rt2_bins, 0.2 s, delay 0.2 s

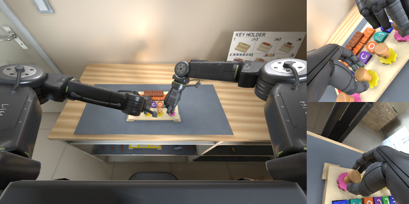R 444 -98 69, 0 0 -100, -87 50 0, 29, tips 12 19 105, 20 60 106, 5 60 105, -8 33 56, -18 33 50. L 444 30 69, 0 0 -100, -96 28 0, 29, tips 12 -18 105, 20 -60 106, 6 -60 105, -8 -34 55, -18 -33 50. Base. Head 0 54. Camera 128 0 570, 59 0 -81, 0 -100 0

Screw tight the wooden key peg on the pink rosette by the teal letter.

0 128 128 128 128 126 57 231 128 128 127 128 128 128 127 127 128 128 128 128 128 128 128 128 128 128 128 129 56 231 129 127 128 128 128 128 128 128 128 128 128 128 128 128 128 128 128 128 128 128
